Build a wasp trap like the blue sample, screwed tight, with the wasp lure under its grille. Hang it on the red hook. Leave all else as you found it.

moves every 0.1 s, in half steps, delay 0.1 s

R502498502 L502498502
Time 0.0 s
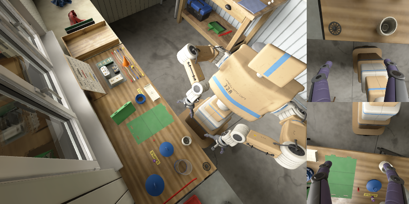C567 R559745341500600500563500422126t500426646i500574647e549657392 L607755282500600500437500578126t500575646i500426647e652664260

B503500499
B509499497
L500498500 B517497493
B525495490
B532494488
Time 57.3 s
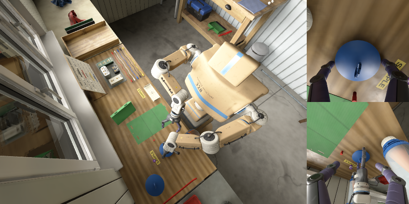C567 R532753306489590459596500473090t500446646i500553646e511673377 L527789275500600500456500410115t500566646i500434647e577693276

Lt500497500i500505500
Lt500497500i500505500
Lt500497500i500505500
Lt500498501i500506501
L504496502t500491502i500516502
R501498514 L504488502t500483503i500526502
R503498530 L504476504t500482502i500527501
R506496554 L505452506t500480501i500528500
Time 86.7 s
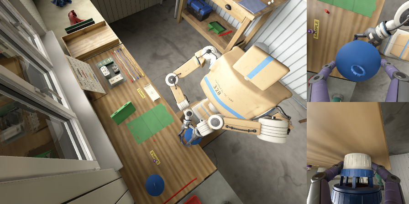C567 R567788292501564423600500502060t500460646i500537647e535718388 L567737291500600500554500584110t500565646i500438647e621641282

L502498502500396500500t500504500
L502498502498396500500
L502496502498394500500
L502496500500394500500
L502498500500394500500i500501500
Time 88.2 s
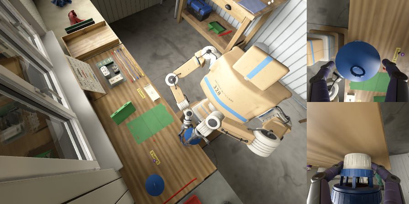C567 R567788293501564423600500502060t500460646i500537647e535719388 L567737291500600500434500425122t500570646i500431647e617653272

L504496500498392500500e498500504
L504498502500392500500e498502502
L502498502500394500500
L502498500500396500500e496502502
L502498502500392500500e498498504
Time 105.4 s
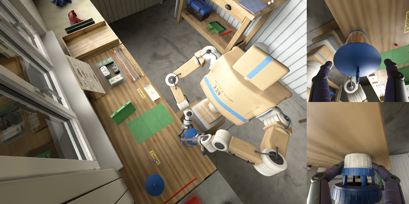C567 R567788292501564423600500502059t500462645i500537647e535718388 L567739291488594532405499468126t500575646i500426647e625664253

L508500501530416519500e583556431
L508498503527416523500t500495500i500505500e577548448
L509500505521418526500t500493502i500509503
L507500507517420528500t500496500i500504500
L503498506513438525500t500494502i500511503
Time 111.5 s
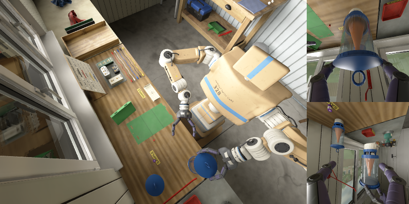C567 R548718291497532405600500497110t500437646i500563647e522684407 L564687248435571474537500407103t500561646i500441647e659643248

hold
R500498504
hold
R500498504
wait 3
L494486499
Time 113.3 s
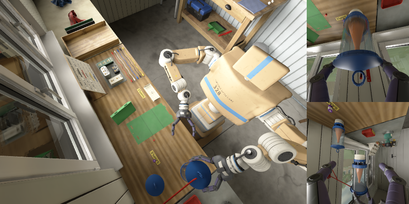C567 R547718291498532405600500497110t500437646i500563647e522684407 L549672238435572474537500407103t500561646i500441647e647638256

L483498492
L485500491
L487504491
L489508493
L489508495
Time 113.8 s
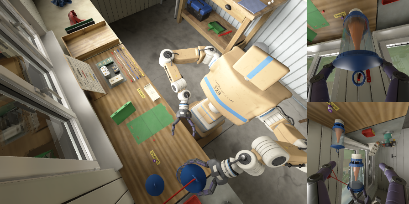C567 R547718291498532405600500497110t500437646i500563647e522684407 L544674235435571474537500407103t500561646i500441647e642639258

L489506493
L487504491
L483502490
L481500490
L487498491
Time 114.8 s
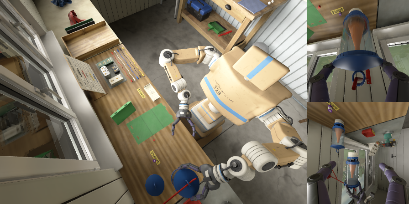C567 R547718291498532405600500497110t500437646i500563647e522684407 L537676230435571474537499407103t500561646i500441647e634642261

L504498502
hold
L504498502
hold
hold
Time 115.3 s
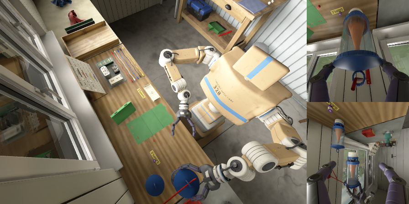C567 R547718291498532405600500497110t500437646i500563647e522684407 L538676230435571474537500407103t500561646i500441647e634642261

hold
hold
L504500504
L504502504500498498500t500480502i500527501
L504502504t500493501i500509501
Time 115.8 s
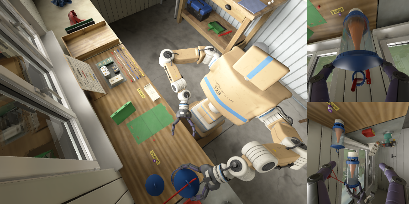C567 R547718291498532405600500497110t500437646i500563647e522684407 L538676230435571473537499407103t500561646i500441647e634642261

L503502506t500501500i500499500
Lt500503500i500497500
L504498504t500505500i500496501
Lt500512500i500486500
L506496503t500510500
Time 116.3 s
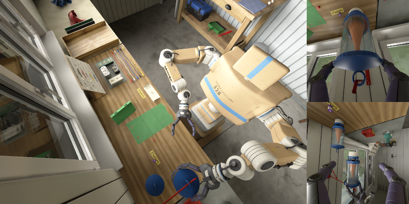C567 R547718291498532405600500497110t500437646i500563647e522684407 L538677230436572473538499408113t500566646i500437647e634642261

L517494508t500506500i500492500
L532490515
L548486519e543486484
L559486524e552484482
L569484529
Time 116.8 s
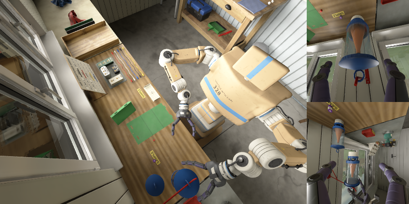C567 R547718291498532405600500498110t500437646i500563647e522684407 L545675233436572473538499408126t500575646i500426647e641640258

L574482533
L578480534e561484490
L580478534e566480497
L569482529
L551488523
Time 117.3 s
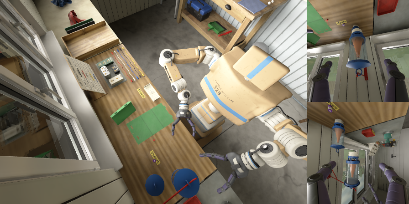C567 R548718291498532405600500498110t500437646i500563647e522684407 L565670242435571473538499408126t500575646i500426647e660636254

L526492513
hold
hold
L502498502
hold
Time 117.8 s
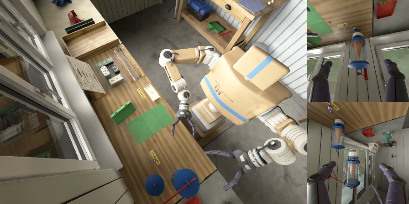C567 R547718291498532405600500497110t500437646i500563647e522684407 L570669244436572473538499407126t500575646i500426647e665635254

hold
hold
hold
hold
hold
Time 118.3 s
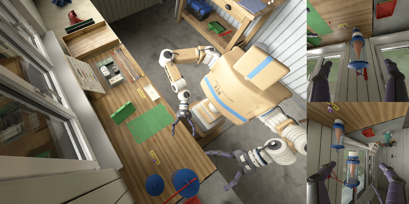C567 R547718291498532405600500497110t500437646i500563647e522684407 L570669244436572473538499407126t500575646i500426647e665635254

hold
hold
hold
hold
hold
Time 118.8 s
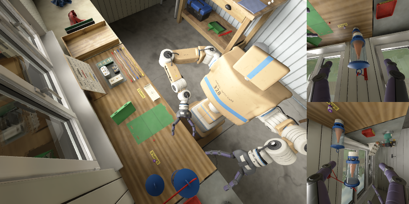C567 R547718291498532405600500497110t500437646i500563647e522684407 L570669244436572473538499407126t500575646i500426647e665635254

hold
hold
hold
hold
hold
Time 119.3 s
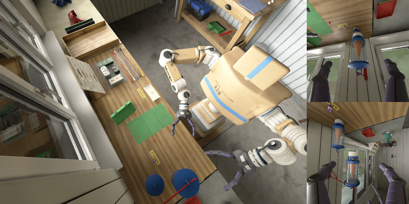C567 R547718291498532405600500497110t500437646i500563647e522684407 L570669244436572473538499407126t500575646i500426647e665635254

done
